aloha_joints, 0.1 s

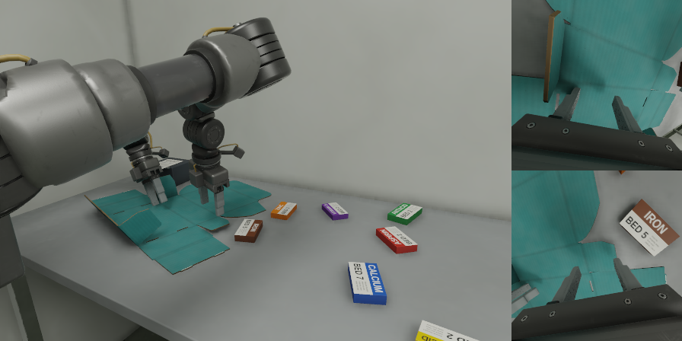R joints 104 20 -115 92 -60 3 7, 603 -146 64, 20 10 -97, -40 -90 -18, 60. L joints 94 9 -117 55 -52 36 -55, 648 75 29, -8 -40 -91, -37 -84 40, 59. Torso joints 636. Base. Camera -78 -608 403, 86 42 -29, 43 -90 -4
[1.644, 0.151, -2.040, 0.968, -0.911, 0.629, -0.967, 0.54, 1.807, 0.356, -2.003, 1.601, -1.051, 0.058, 0.119, 0.55, 0.636, 0.000, 0.000, 0.000]

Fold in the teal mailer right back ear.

[1.635, 0.151, -2.040, 0.960, -0.904, 0.634, -0.971, 0.54, 1.772, 0.368, -2.031, 1.608, -1.033, 0.024, 0.106, 0.55, 0.635, 0.000, 0.000, 0.000]
